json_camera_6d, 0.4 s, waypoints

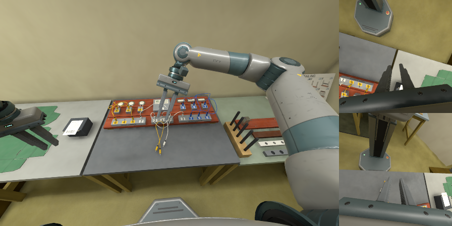R -30 12 502, -32 91 25, -95 -29 -13, 26. L -486 127 458, 0 69 73, -87 36 -34, 26. Base. Camera 682, 0 -69 -73
{"right": {"position": [-0.030, 0.012, 0.502], "rotation": [0.045, 0.280, -0.959, -0.948, -0.292, -0.130], "gripper": 0.026}, "left": {"position": [-0.486, 0.127, 0.458], "rotation": [0.490, 0.633, -0.600, -0.872, 0.356, -0.337], "gripper": 0.026}, "base": [0.000, 0.000, 0.000]}

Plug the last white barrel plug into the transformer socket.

{"right": {"position": [-0.031, 0.117, 0.646], "rotation": [-0.140, 0.085, -0.987, -0.956, -0.272, 0.112], "gripper": 0.026}, "left": {"position": [-0.487, 0.127, 0.458], "rotation": [0.490, 0.633, -0.600, -0.872, 0.356, -0.337], "gripper": 0.026}, "base": [0.000, 0.000, 0.000]}
